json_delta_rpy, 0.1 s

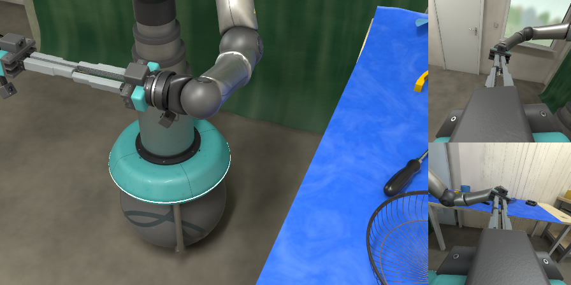R 418 43 208, -1 100 -1, 100 1 6, 6. L 418 68 208, 1 -100 -1, -96 -1 28, 13. Camera 1119 605 823, -68 -28 -68, -36 93 -2

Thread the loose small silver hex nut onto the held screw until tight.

{"right": {"rotation": {"roll": 0.1, "pitch": -12.5, "yaw": -0.1}, "grip": 0.00}, "left": {"position": {"x": 0.1, "y": 0.0, "z": 0.0}, "rotation": {"roll": 0.0, "pitch": 12.6, "yaw": -0.4}}}
